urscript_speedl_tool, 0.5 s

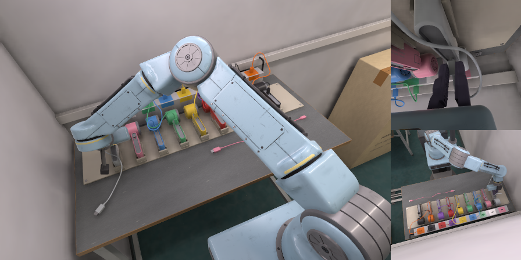R -341 566 480, -21 83 52, -93 0 -37, 11. Base. Camera 640, -6 73 68, 100 8 0

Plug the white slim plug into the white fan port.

speedl(in_tool([0.000, 0.000, 0.001, 0.00, 0.00, 0.00]), a=5)
rq_move(163)
set_base([0.000, 0.000, 0.000])
